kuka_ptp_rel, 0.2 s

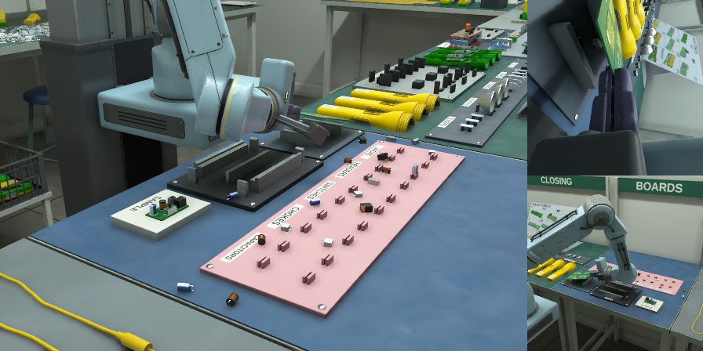R joints 56 53 17 112 9 92 84, 398 -139 61, 0 96 -28, 0 28 96, 0. Torso joints 487. Base. Camera 839 -913 319, -50 78 -38, 84 54 0

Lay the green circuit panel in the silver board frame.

PTP_REL {A1 1.10, A2 -2.22, A3 0.56, A4 -0.78, A5 -1.99, A6 3.87, A7 0.19}
GRIP(0.0)
